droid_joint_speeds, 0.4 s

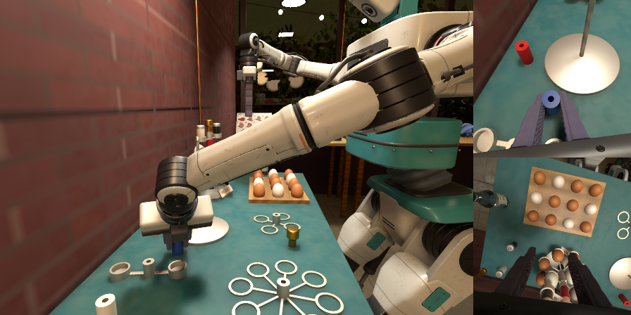R joints 114 55 -97 102 -74 100 -132, 441 -280 308, 0 0 -100, 0 100 0, 56. L joints 73 33 -103 48 -41 50 -82, 625 179 28, 19 -62 -76, -95 -30 0, 25. Torso joints 293. Base. Camera 483 698 339, 1 -98 -21, -100 0 -1

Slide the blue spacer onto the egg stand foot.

[0.00, 0.00, 0.00, 0.00, 0.00, 0.00, 0.00, 0.56, 0.42, 0.31, -0.18, 0.78, -0.23, -0.19, 0.62, 1.00, 0.000, 0.000, 0.000, 0.000]
